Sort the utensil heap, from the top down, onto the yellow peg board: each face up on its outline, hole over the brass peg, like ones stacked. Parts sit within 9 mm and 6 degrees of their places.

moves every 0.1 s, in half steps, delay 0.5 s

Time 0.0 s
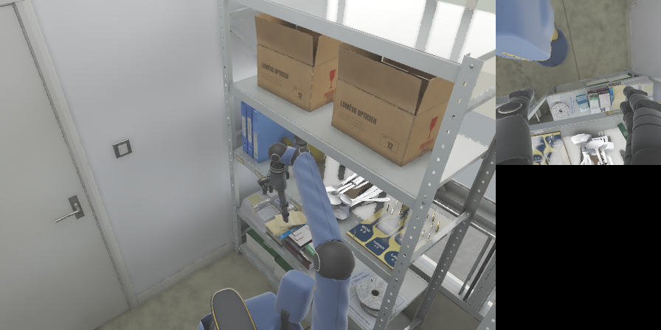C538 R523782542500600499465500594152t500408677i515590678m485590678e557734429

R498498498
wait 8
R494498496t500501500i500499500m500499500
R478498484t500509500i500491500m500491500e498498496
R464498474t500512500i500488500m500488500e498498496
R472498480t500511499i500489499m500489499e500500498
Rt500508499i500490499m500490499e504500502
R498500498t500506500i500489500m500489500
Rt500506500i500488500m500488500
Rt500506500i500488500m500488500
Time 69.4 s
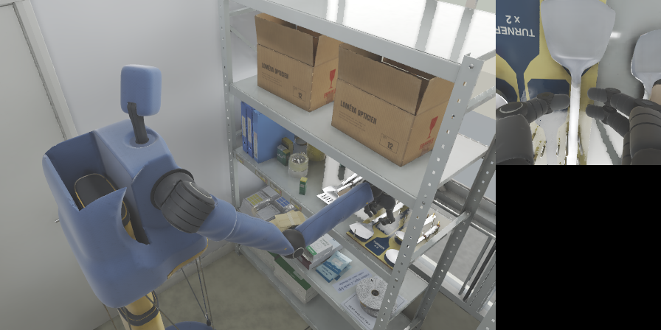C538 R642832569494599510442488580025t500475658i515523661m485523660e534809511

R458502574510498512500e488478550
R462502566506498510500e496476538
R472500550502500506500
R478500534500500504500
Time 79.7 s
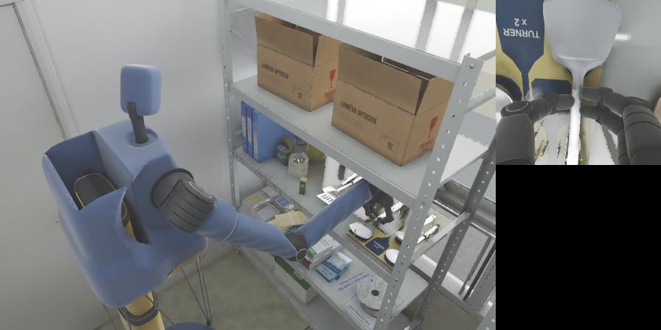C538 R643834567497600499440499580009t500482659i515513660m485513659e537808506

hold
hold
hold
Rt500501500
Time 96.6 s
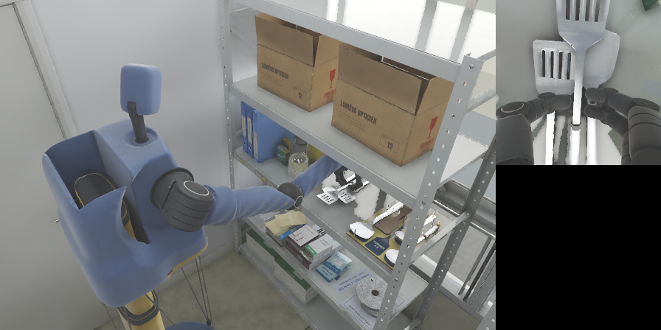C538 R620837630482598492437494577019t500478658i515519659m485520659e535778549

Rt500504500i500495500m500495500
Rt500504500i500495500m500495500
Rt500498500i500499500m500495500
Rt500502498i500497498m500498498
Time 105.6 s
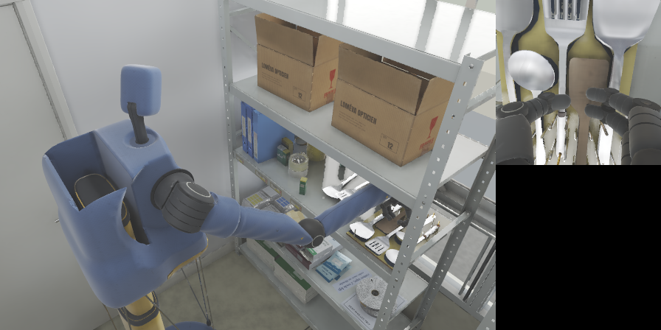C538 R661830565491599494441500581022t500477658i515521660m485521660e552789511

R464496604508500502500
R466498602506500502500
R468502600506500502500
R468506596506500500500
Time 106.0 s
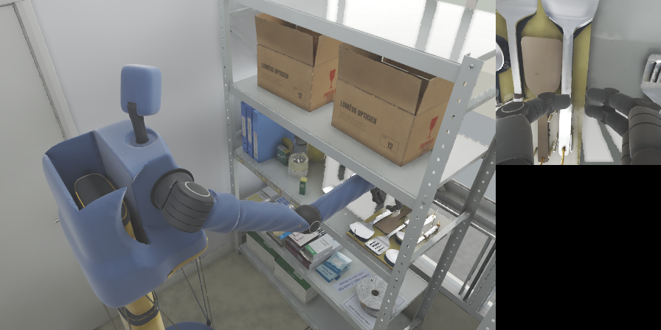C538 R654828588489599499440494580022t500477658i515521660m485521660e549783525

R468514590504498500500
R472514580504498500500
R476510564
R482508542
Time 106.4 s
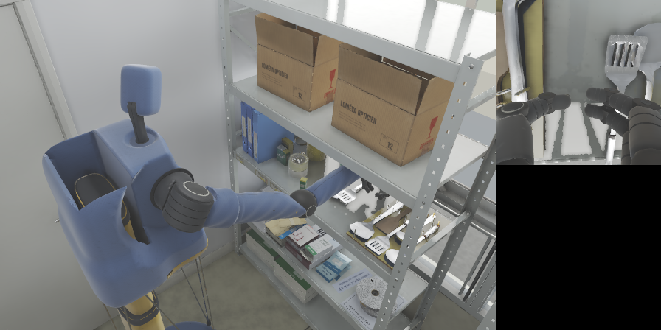C538 R647829611486599503441489580022t500477658i515521660m485521660e546774539

R488502520
hold
hold
R496508494502502498500m500499499
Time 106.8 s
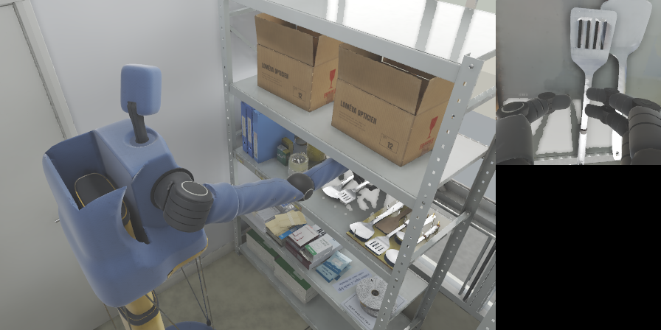C538 R641833628485599505440487579022t500477658i515521660m485521660e544762550

R496518492t500501500i500499500
R494520494m500499500e510474504
R496512498e512466504
R494504498e512472502
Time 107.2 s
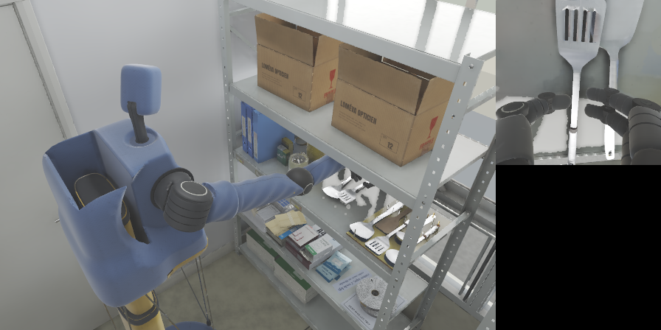C538 R640833632485599506440487579022t500477658i515521660m485521660e544760551

Re510474502
hold
hold
hold
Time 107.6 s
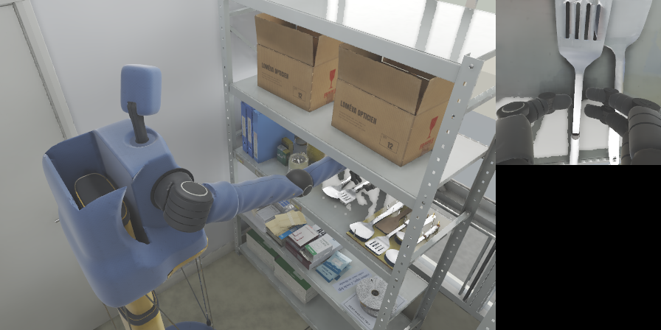C538 R640838631486599507441486579020t500478658i515520660m485521660e544762551

hold
hold
R494494494
hold
hold
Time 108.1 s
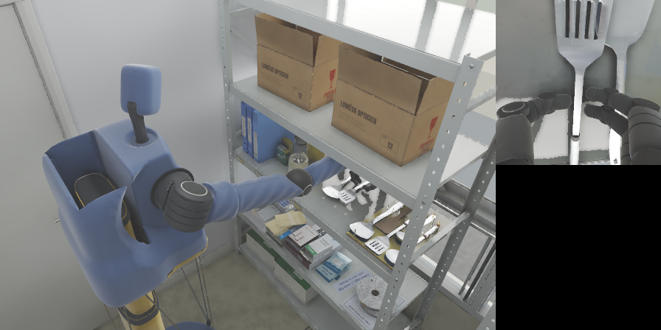C538 R640838631486599506440486579020t500478658i515520660m485520660e544761551

hold
Rt500504500i500495500m500495500
hold
Rt500504500i500495500m500495500
Rt500503500i500495500m500495500
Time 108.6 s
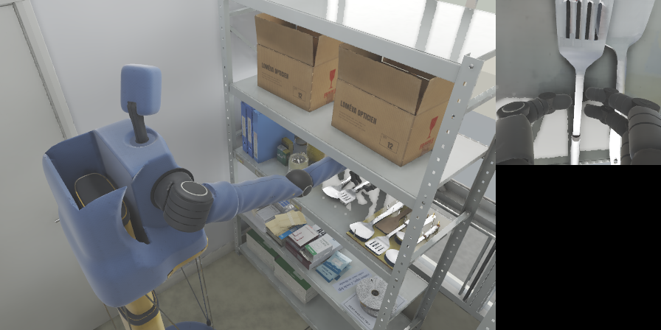C538 R640838631486599506440486579020t500478658i515520660m485520660e543762551

Rt500503500i500495500m500495500
Rt500503500i500495500m500495500
Rt500504500i500495500m500495500
Rt500501499i500499499m500498499
Rt500504497i500496497m500496497
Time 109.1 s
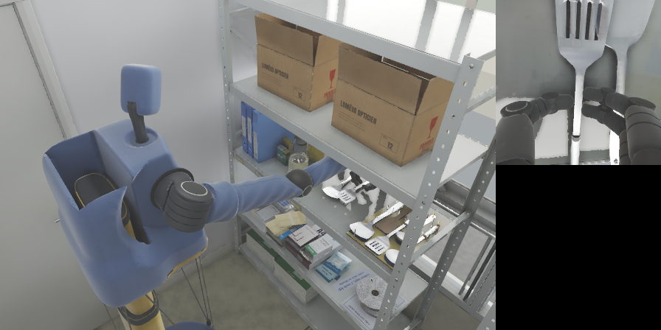C538 R640838631486599506440486579011t500482658i515515660m485515660e543762551

Rt500508494i500494495m500494495
Ri500493496m500493496
Rt500510495i500492496m500492496
R494494498
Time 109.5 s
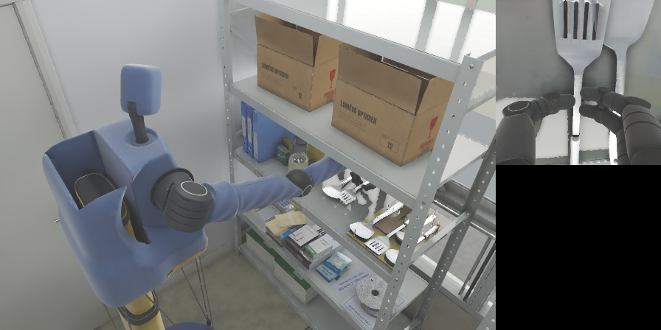C538 R640838631486599506440486579005t500484659i515512661m485512661e544762551

R494490498
R494484496
R494476496
R494472496
R494470496
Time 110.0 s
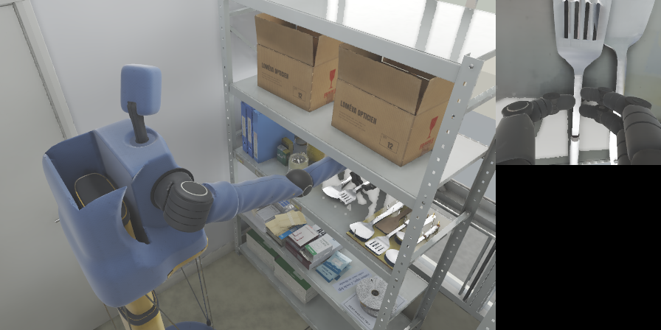C538 R640838631486599506440486579005t500484659i515512660m485512661e544762551

R494476496
R496486498
hold
hold
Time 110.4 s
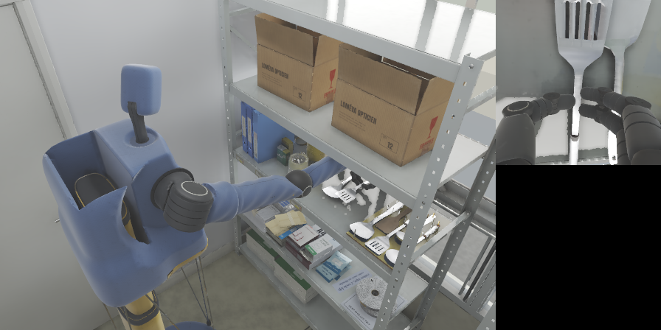C538 R640836631486599506440486579005t500484659i515512660m485511661e543763551

hold
R500490482
R504486462500500498500
R508484440500500496500
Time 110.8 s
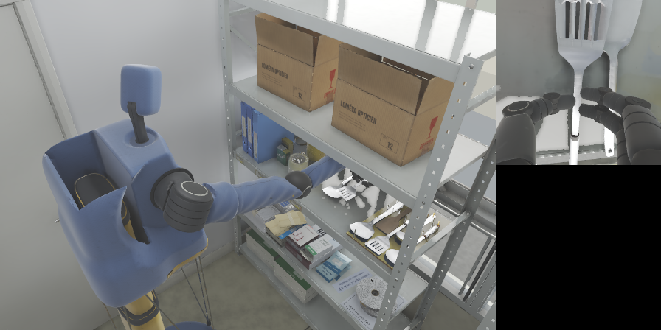C538 R640832631486599506440486579005t500484659i515512660m485511661e543763551

R510480428498500494500
R512478418498502494500
R514478416498502496500
R514480414496500496500
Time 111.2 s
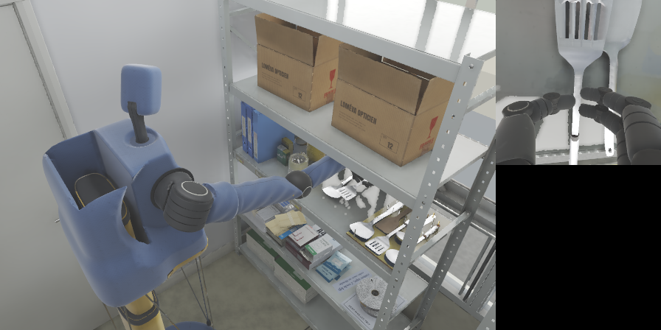C538 R641831628486599506440487579005t500484659i515512660m485511661e543768548

R516478414496500494500
R516480412496500494500
R516480412496500496500
R514482412496500496500
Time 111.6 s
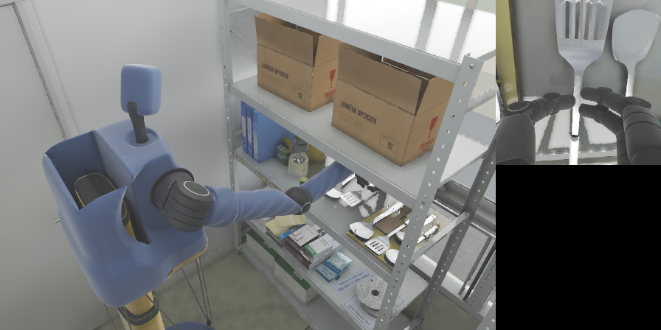C538 R644827612491599506441490580005t500484659i515512660m485511661e542782536

R514484412496502496500e518514444
R514486414496502496500
R516490414494500496500
R516494412496500496500
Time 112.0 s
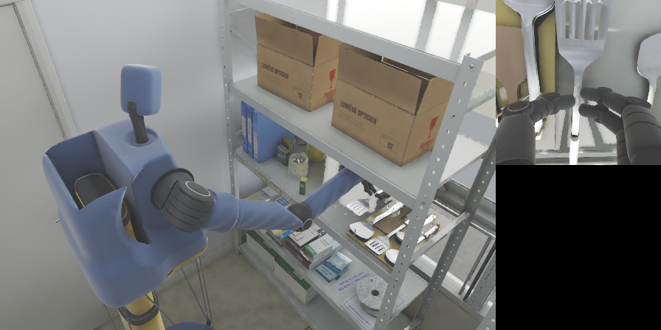C538 R648824593496600504440494580005t500484659i515512660m485511661e544791523

R514498412498500496500
R512504418498500496500
R512508422
R510508440498502498500
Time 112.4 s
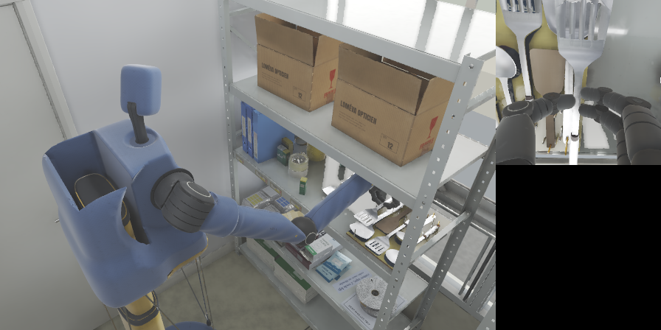C538 R652821574499600502441498580005t500484659i515512660m485511661e546796510

R506504458
R500500480
hold
hold
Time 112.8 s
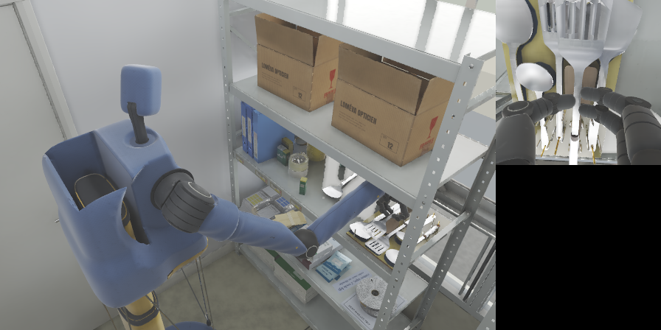C538 R657822555502600500440501580005t500484659i515512660m485511661e546802499

hold
R498496500
hold
R498498500500498498500
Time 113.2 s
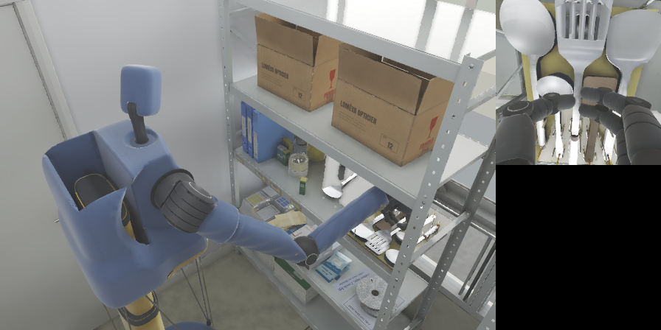C538 R658824547503600500441502581005t500484659i515512660m485511661e546803496

R498504502
R498506504
R498506502498500498500
R496504500
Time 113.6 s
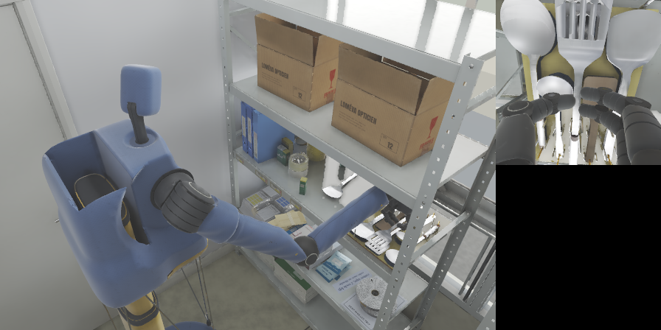C538 R659824547503600499441502581005t500484659i515512660m485511661e546803496

R496504500t500510493m500493496
R496508502
R496514502494500500500
R496516500492500502500
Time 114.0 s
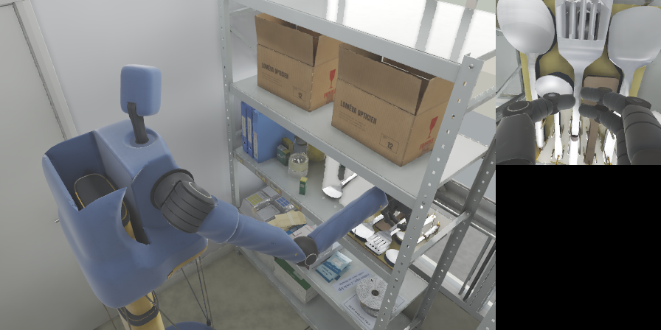C538 R659826548504600499441503580005t500484659i515512660m485511661e545803496

R498514500494500504500
R498510500
hold
R496496500500500500500
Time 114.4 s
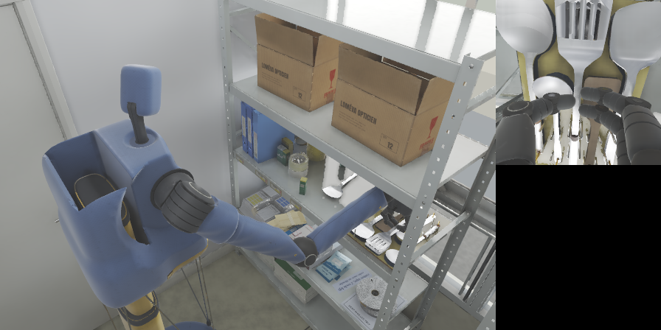C538 R659828548504600498441504580005t500484659i515512660m485511661e545804496

hold
hold
hold
hold
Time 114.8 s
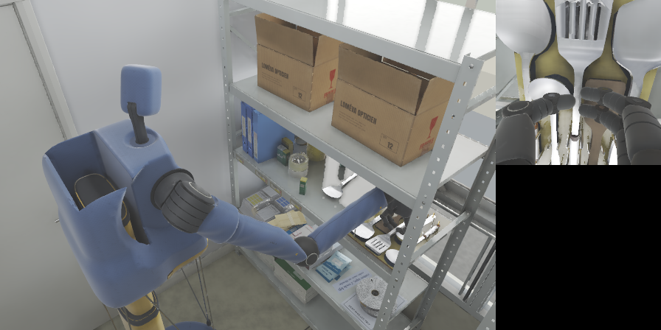C538 R659832548502600494440506580005t500484659i515512660m485511661e546803496

R498496504
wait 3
Rt500506496i500496498m500496498
Rt500501500i500499500m500499500
Rt500499500i500501500m500501500
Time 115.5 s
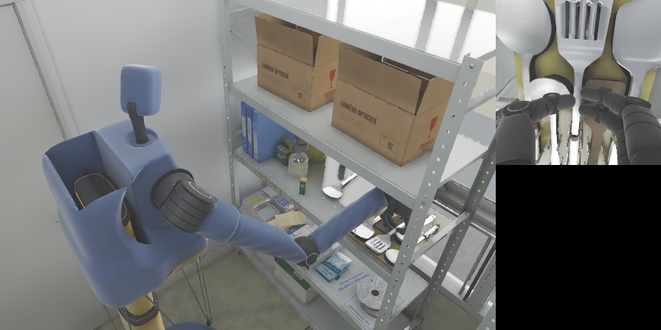C538 R659832548502600494440506580005t500484659i515512660m485511661e546803496

Rt500497500i500503500m500503500
Rt500495500i500505500m500505500
Rt500494500i500509500m500509500
Rt500496499
Rm500505499
